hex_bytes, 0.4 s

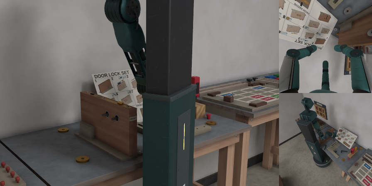R 42 269 1672, -71 63 31, -55 -23 -81, 56, tips 0 -37 153, 32 18 153, -31 18 152. Base. Camera 592, 0 23 97, 100 0 0

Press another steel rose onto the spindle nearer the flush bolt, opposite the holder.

58E87BAC1767BA53E89E6800800800800800800800800800800800800
